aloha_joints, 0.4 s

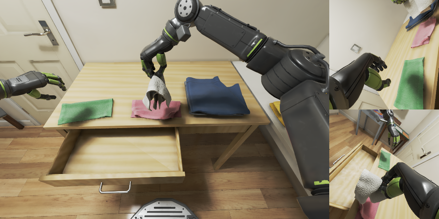R joints 95 15 -77 67 113 -76 -33, 512 43 1052, -7 1 -100, 4 100 1, 4, tips 16 29 124, 22 48 125, 3 48 126, -13 47 122, -28 49 109. L joints -18 104 -1 93 -7 27 82, 513 436 978, 48 -10 -87, -64 65 -42, 34, tips 15 -22 124, 22 -71 126, 4 -71 125, -12 -72 122, -28 -74 109. Torso joints 380. Base. Head 0 49. Camera 101 3 1346, 66 0 -75, 0 -100 0
[-0.318, 1.815, -0.013, 1.625, -0.119, 0.470, 1.434, 0.36, 0.015, -0.022, 0.124, 0.022, -0.071, 0.126, 0.004, -0.071, 0.125, -0.012, -0.072, 0.122, -0.028, -0.074, 0.109, 1.661, 0.256, -1.345, 1.178, 1.974, -1.322, -0.578, 0.04, 0.016, 0.029, 0.124, 0.022, 0.048, 0.125, 0.003, 0.048, 0.126, -0.013, 0.047, 0.122, -0.028, 0.049, 0.109, 0.380, 0.000, 0.000, 0.000, 0.001, 0.852]

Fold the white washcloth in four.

[-0.019, 1.693, -0.261, 1.727, 0.104, 0.270, 1.054, 0.36, 0.015, -0.022, 0.124, 0.022, -0.072, 0.126, 0.003, -0.071, 0.125, -0.013, -0.071, 0.121, -0.028, -0.074, 0.109, 1.658, 0.256, -1.347, 1.179, 1.972, -1.319, -0.579, 0.00, 0.020, 0.066, 0.108, 0.018, 0.028, 0.114, 0.005, 0.037, 0.119, -0.013, 0.048, 0.122, -0.028, 0.049, 0.109, 0.382, 0.000, 0.000, 0.000, 0.000, 0.852]
